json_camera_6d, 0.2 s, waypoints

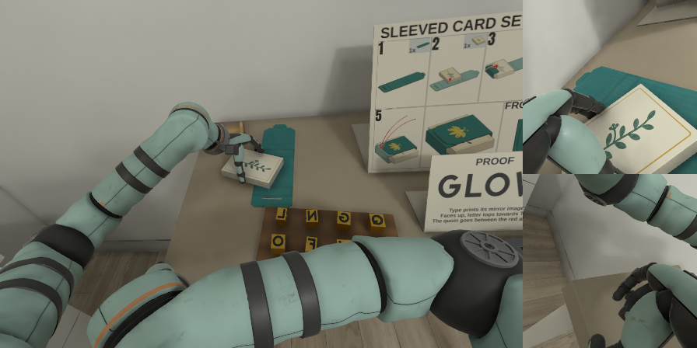R -133 198 398, 9 69 71, -49 -59 64, 28, tips 13 11 90, 13 67 91, 5 36 62. L -23 -19 625, 33 74 59, -43 67 -60, 81, tips 13 9 103, 18 -90 104, 4 -88 105. Base. Head 22 30. Camera 439, -10 -70 -70
{"right": {"position": [-0.133, 0.198, 0.398], "rotation": [-0.867, 0.410, -0.283, -0.489, -0.593, 0.640], "gripper": 0.028, "thumb": [0.013, 0.011, 0.090], "index": [0.013, 0.067, 0.091], "middle": [0.005, 0.036, 0.062]}, "left": {"position": [-0.023, -0.019, 0.625], "rotation": [0.839, 0.053, -0.542, -0.432, 0.672, -0.602], "gripper": 0.081, "thumb": [0.013, 0.009, 0.103], "index": [0.018, -0.090, 0.104], "middle": [0.004, -0.088, 0.105]}, "base": [0.000, 0.000, 0.000], "head": [0.380, 0.520]}

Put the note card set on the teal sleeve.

{"right": {"position": [-0.133, 0.198, 0.398], "rotation": [-0.867, 0.410, -0.283, -0.489, -0.593, 0.640], "gripper": 0.028, "thumb": [0.013, 0.011, 0.090], "index": [0.013, 0.067, 0.091], "middle": [0.005, 0.036, 0.063]}, "left": {"position": [-0.021, -0.023, 0.621], "rotation": [0.845, 0.041, -0.532, -0.416, 0.675, -0.609], "gripper": 0.070, "thumb": [0.011, 0.001, 0.104], "index": [0.017, -0.078, 0.107], "middle": [0.004, -0.076, 0.106]}, "base": [0.000, 0.000, 0.000], "head": [0.381, 0.521]}
